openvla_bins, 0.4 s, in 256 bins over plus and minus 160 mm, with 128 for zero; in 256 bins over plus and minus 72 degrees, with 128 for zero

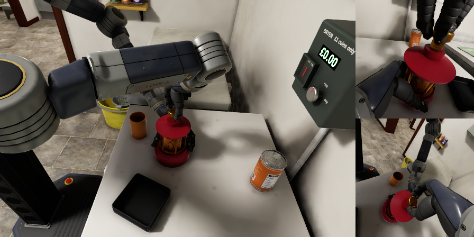R -9 -21 586, -5 75 66, -37 -62 69, 30, tips 16 25 124, 24 69 125, 6 70 126, -10 43 56, -22 42 51. L -16 90 689, -10 98 -15, -100 -9 4, 96, tips 15 14 122, 21 -104 125, 5 -108 125, -12 -105 123, -28 -102 103. Base. Camera 556, 5 -75 -66

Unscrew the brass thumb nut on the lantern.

128 129 127 125 182 176 86 127 128 128 128 129 128 128 128 128 128 126 132 128 128 131 128 128 128 128 128 128 240 128 128 128 128 128 128 128 128 128 128 128 128 128 128 128 128 128 128
